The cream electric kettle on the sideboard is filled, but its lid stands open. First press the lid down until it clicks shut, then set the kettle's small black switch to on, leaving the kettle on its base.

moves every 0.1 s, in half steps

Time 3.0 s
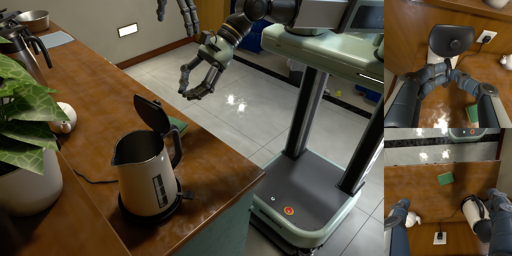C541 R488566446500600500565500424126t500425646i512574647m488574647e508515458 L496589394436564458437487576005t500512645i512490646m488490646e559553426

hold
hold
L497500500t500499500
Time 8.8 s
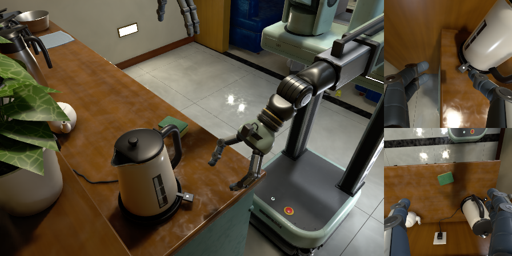C541 R488566446500600500565500424126t500425646i512574647m488574647e508515458 L518626360436568464441487580079t500550646i512453648m488453648e577581396

Lt500532499i500467499m500467499
Lt500519499
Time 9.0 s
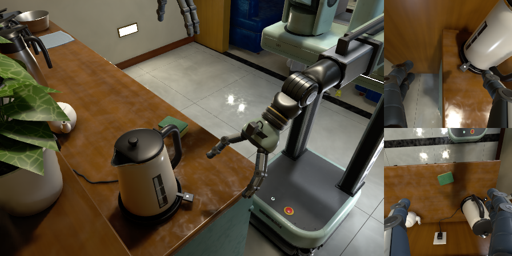C541 R488566446500600500565500424126t500425646i512574647m488574647e508515458 L520625360437568464441487580124t500571646i512430647m488430647e579580396

Lt500506500i500492499m500492499
Lt500502500
hold
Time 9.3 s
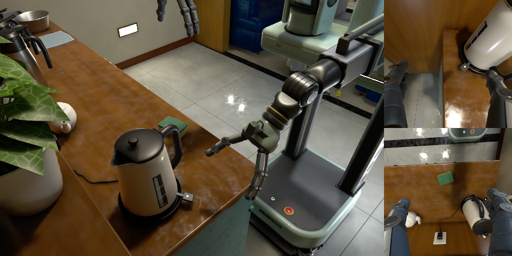C541 R488566446500600500565500424126t500425646i512574647m488574647e508515458 L520624360437568464441487580126t500574646i512426647m488426646e579580396

hold
L500498500
